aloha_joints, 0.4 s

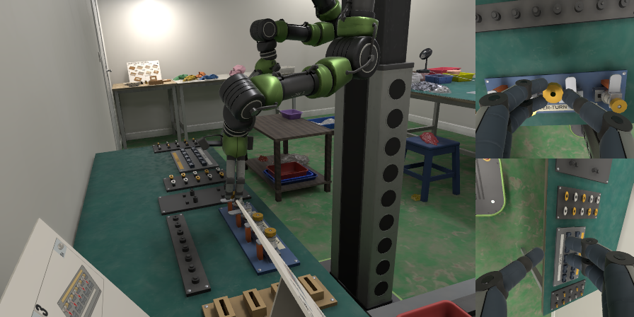R joints -9 -46 143 0 -108 2, 224 -198 248, 47 7 -88, 87 12 48, 26, tips 0 -22 145, 12 21 147, -12 21 147. L joints 15 2 85 35 -98 62, 478 263 113, 14 4 -99, -20 -98 -7, 16, tips 0 17 145, 12 -17 147, -12 -15 147. Torso joints 830. Base. Camera 706 1006 450, -30 -90 -31, -94 33 -6
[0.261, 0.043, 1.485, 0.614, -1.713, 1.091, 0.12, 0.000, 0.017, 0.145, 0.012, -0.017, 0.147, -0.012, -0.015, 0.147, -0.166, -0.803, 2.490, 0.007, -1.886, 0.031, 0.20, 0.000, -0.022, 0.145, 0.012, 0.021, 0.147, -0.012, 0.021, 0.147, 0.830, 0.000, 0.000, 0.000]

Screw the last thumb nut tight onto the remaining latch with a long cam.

[0.235, -0.105, 1.624, 0.643, -1.250, 1.890, 0.01, 0.000, 0.009, 0.142, 0.012, -0.009, 0.144, -0.012, -0.009, 0.144, -0.165, -0.804, 2.490, 0.007, -1.886, 0.031, 0.20, 0.000, -0.022, 0.145, 0.012, 0.020, 0.147, -0.012, 0.021, 0.147, 0.830, 0.000, 0.000, 0.000]
